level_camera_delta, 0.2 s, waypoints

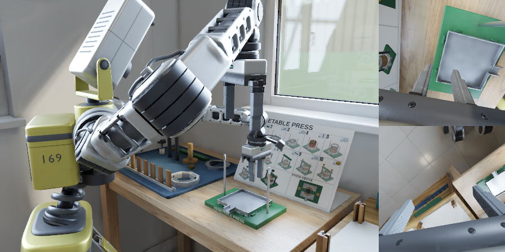R 106 131 639, 0 100 0, -29 0 96, 110. L 233 429 1057, 1 100 0, -75 0 -66, 36. Base. Camera 535, 0 22 98, 100 2 0

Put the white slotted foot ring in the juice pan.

R500500500 L487450507500496500500 B500500500
